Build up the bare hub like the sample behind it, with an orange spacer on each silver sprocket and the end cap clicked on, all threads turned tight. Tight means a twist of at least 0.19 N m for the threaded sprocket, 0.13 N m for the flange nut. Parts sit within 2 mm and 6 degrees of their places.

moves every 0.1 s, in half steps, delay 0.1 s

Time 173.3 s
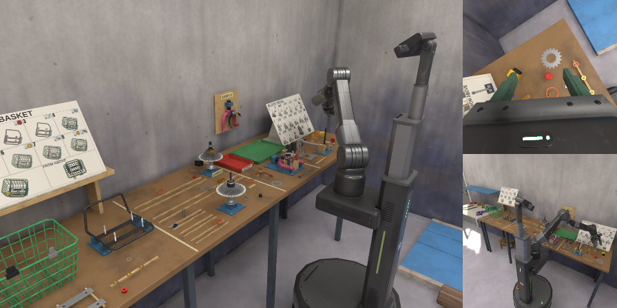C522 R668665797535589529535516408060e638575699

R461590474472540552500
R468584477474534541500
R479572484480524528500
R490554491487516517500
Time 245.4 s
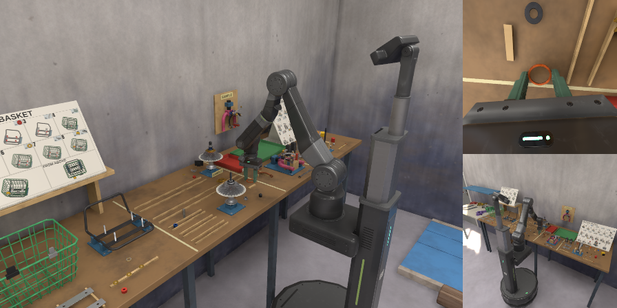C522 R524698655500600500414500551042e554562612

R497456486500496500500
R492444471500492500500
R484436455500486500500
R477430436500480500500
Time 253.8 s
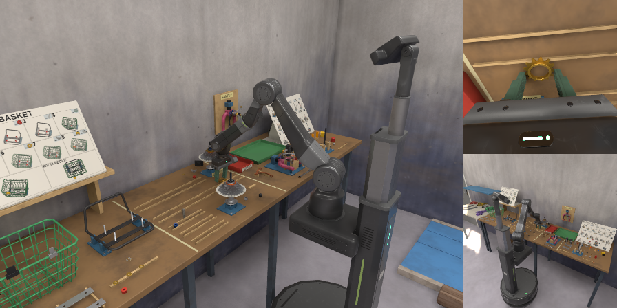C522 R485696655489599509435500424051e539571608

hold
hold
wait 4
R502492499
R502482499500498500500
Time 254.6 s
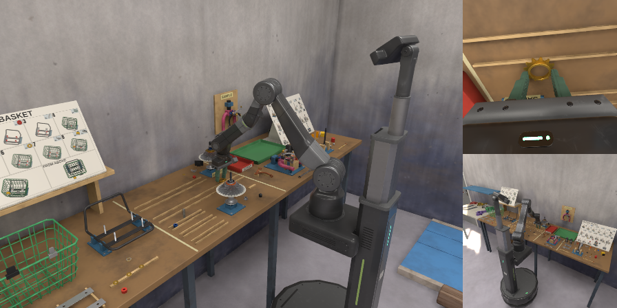C522 R485696655489599509435500424040e539570608

R502464495501488497500
R504448488501474496500
R508438474501454491500
R510434462500436487500
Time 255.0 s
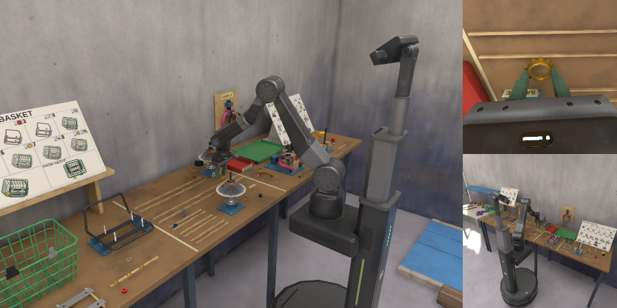C522 R485688653491599508446502416040e544565605

R510438456499428485500
R511446454498426488500
R512454451496424489500
R514460450496422489500
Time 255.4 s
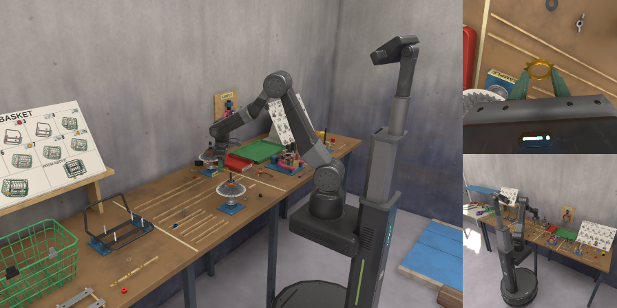C522 R487675644497600504499504400040e550560598

R513464453494422489500
R513466453492424490500
R513468453491424493500
R512470451491422493500
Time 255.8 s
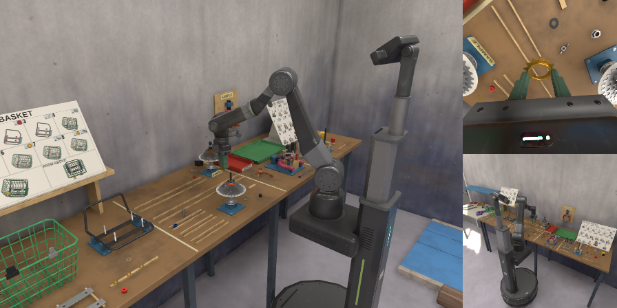C522 R490668633504600500554498416040e554557593

R512472451489422493500
R512472451487424494500
R515472452488424496500
R514472450486424497500
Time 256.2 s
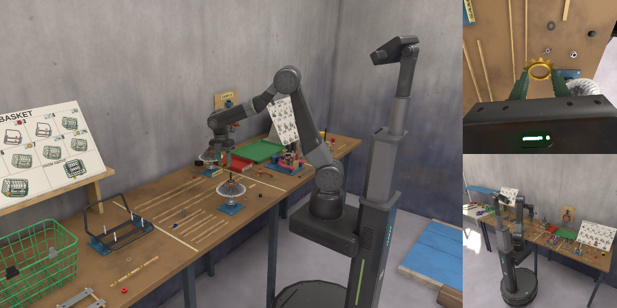C522 R492662623510599495591489461040e557555589

R513474448484424497500
R513476447482424498500
R515474446482424498500
R516472443480424499500
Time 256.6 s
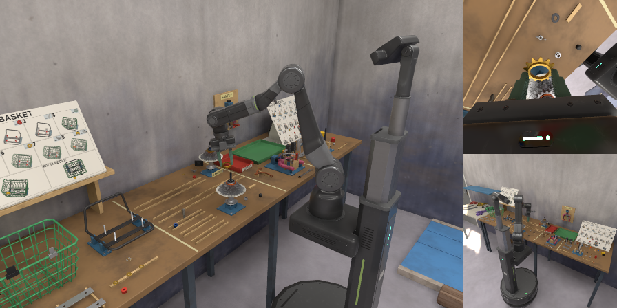C522 R495656611516598491597486519040e561553585

R516474437478426499500
R516474433479428501500
R517476428479432501500
R517480430479440501500
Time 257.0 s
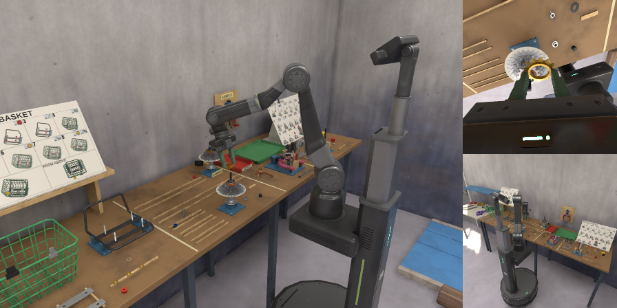C522 R498650597523597487571492570040e564551580

R513494447485462501500
R511508464492482503500
R507530483
R502544495500498500500
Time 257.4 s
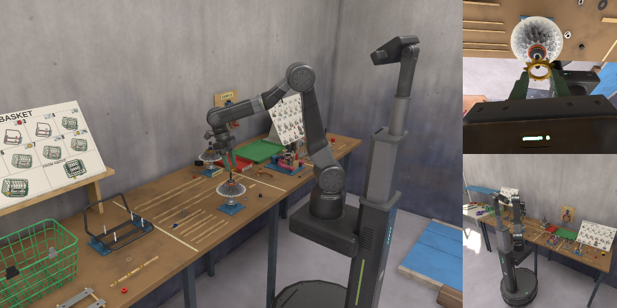C522 R500651586525596485552500586040e565551578

R501550502
R501544502
R503526501
hold
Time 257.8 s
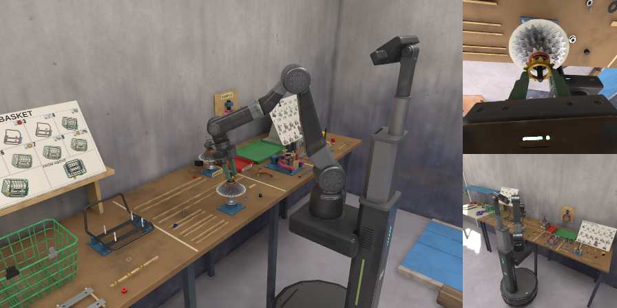C522 R500661586526595485551499586040e560553578

hold
hold
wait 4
R503500501
R503504501497500499500
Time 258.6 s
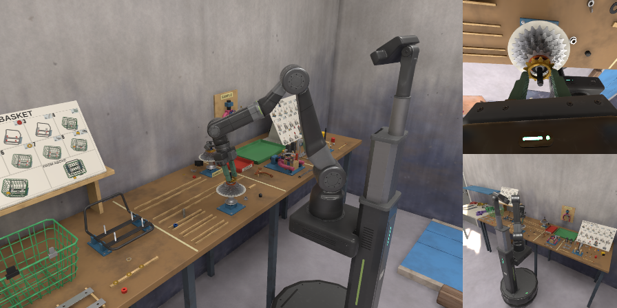C522 R500661586526596485551500586040e560553578

R503506501
R501508502
R503506501
R503506501
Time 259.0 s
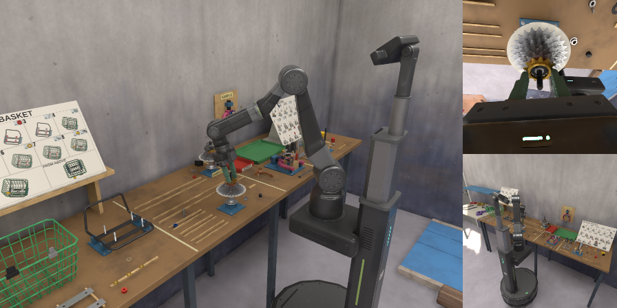C522 R500663587526595484551500586040e559553578

R502504499
R504502501
hold
hold
R503498501
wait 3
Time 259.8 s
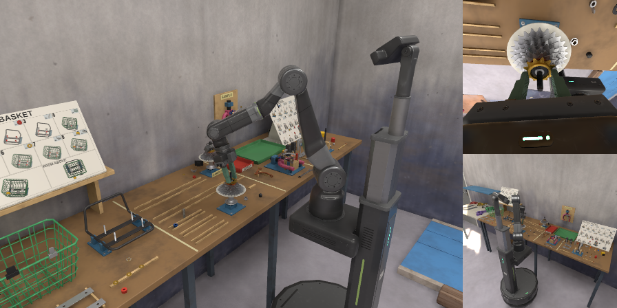C522 R500663586526595484551500586040e558554578

R503498501500500500510
R503498501500500500509
hold
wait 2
R502500499
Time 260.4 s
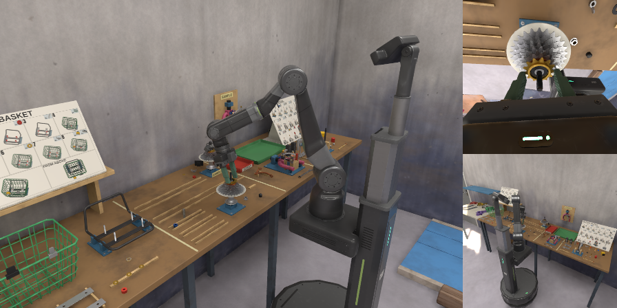C522 R500663587526595484551500586049e558554578

R502500499501500504500
R503498501505500507500
R501498504509500514500
R499500504515500524500
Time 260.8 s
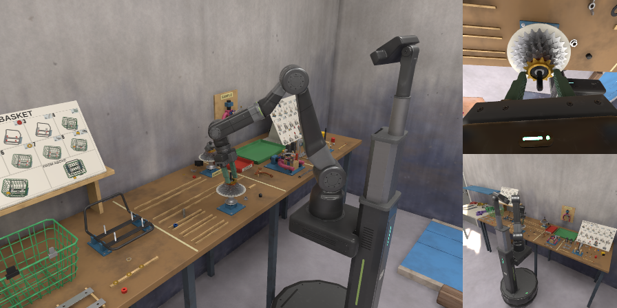C522 R500663587521597488551500586049e561552578

R497500503517500530500
R497500503516500528500
R499502503512500521500
R500500500507500513500
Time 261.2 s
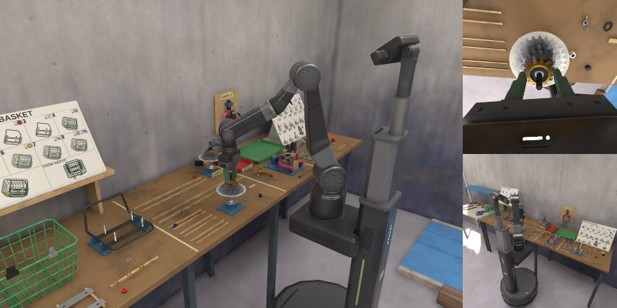C522 R499664587501600499551500586049e571549576

hold
hold
R501500502500500500479
hold
hold
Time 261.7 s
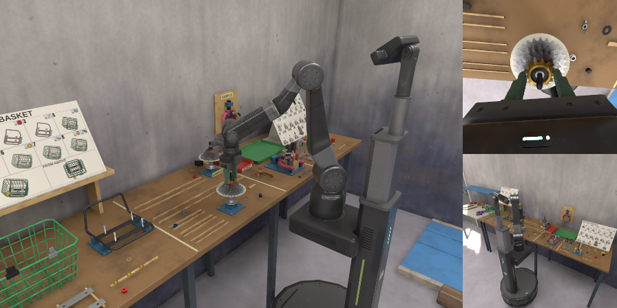C522 R499664587499600500551500586048e572549575

hold
hold
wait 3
R503500501499546498500
R503500501499590498500
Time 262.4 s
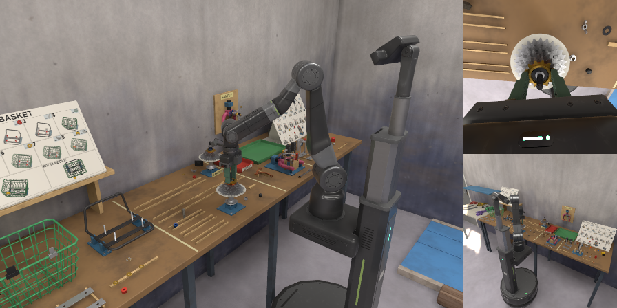C522 R499664587499600500555500583040e571549575

R503500501500606500500
R503500501500608500500
R503500501500608500500
R503500501500608500500
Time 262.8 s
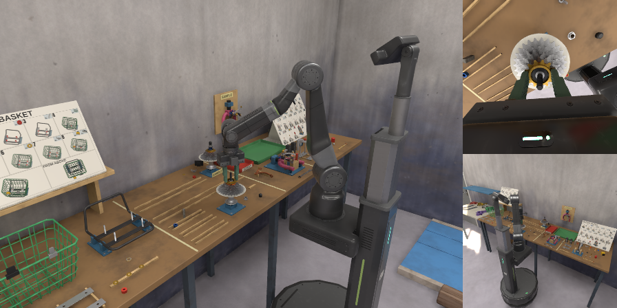C522 R499664587500600500598500518040e571549575

R503500501500608500500
R503500501499606498500
R503500501499606498500
R503500501500608500500
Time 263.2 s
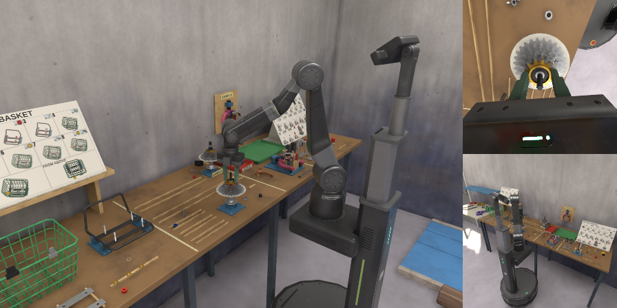C522 R499664587500600500581500442040e571549575

R503500501500608500500
R503500501500608500500
R503500501500608500500
R503500501498608501500
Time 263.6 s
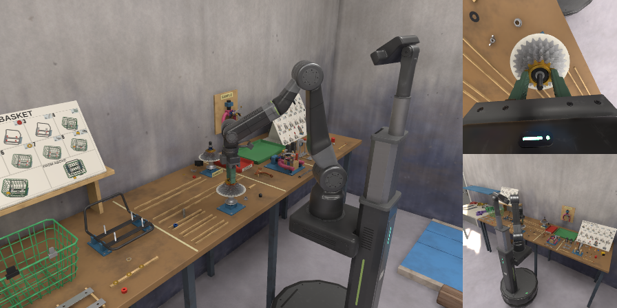C522 R499664587500600500513500401040e571549575

R501500502498608501500
R501500502500608500500
R501500502500606500500
R501500504500606500500
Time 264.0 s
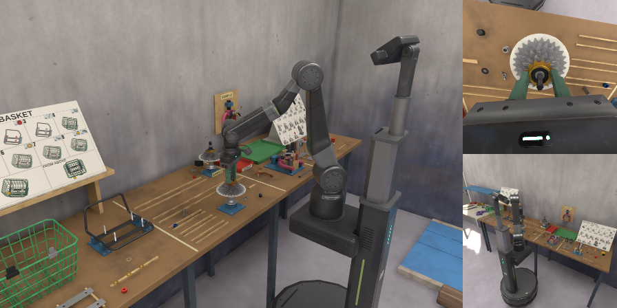C522 R499664587500600500437500423039e571549575

R501500504500608500500
R503500503500608500500
R503500503500608500500
R503500503500608500500
